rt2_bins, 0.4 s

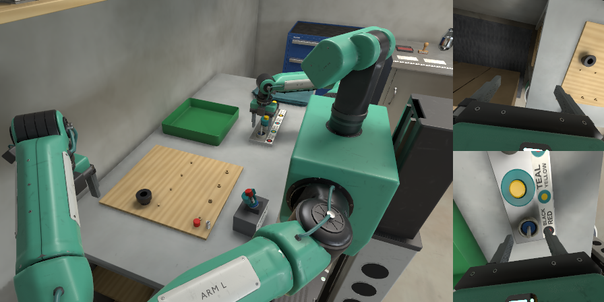R 347 -488 76, -1 1 -100, -100 3 1, 64. L 570 339 278, 1 0 -100, 0 -100 0, 110. Camera 118 619 767, 27 -75 -60, -94 -35 2

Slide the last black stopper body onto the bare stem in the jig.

0 154 181 139 128 128 128 106 128 128 128 128 128 128 0
